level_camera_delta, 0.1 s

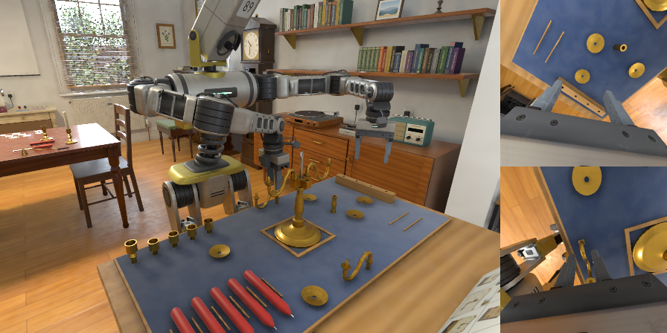R 80 404 909, 5 100 3, 53 0 -85, 30. L 394 303 893, 0 100 0, -89 0 46, 77. Base. Camera 1316, 0 35 94, 100 1 0

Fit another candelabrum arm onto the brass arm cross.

R500522501500499500500 L500500500 B500500500
